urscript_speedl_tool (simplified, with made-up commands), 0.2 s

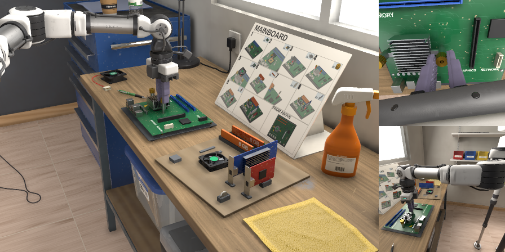R -88 494 1203, 0 100 0, 59 0 -81, 17. Base. Camera 1363, 0 44 90, 100 1 0

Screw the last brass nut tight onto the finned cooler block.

speedl(in_tool([0.000, 0.000, 0.000, 0.00, 0.00, -0.20]), a=5)
rq_move(181)
set_base([0.000, 0.000, 0.00])
